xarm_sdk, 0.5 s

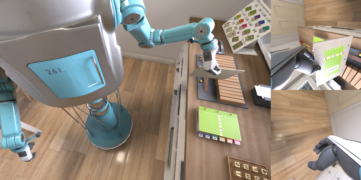R 145 -444 619, -51 -21 -84, 86 -24 -46, 40, tips 15 19 125, 21 74 125, 4 75 126. L 212 641 997, 20 78 -59, -73 52 44, 0, tips 15 -41 124, 19 -53 125, 5 -52 126. Base. Camera 475 108 1464, -51 19 -84, 35 94 0
right.set_servo_cartesian([144.7, -443.7, 619.0, -151.2, 17.2, 83.8])
right.set_gripper_position(354)
right.move_thumb(14.9, 19.4, 124.6)
right.move_index(21.1, 74.2, 125.3)
right.move_middle(4.1, 74.5, 125.6)
left.set_servo_cartesian([211.8, 640.7, 997.4, 143.7, 42.6, -151.9])
left.set_gripper_position(0)
left.move_thumb(14.9, -40.9, 123.7)
left.move_index(19.0, -52.9, 124.8)
left.move_middle(4.7, -51.9, 125.5)
base.move(0.0, 0.0, 0.0)

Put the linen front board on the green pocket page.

right.set_servo_cartesian([144.3, -444.0, 619.1, -151.2, 17.2, 83.8])
right.set_gripper_position(359)
right.move_thumb(14.9, 18.8, 124.9)
right.move_index(21.1, 73.9, 126.0)
right.move_middle(4.2, 74.7, 125.6)
left.set_servo_cartesian([314.2, 582.8, 962.7, 124.8, 30.9, -165.4])
left.move_thumb(17.0, -69.8, 108.9)
left.move_index(19.8, -32.9, 114.8)
left.move_middle(5.0, -40.6, 119.5)
base.move(0.0, 0.2, 0.0)
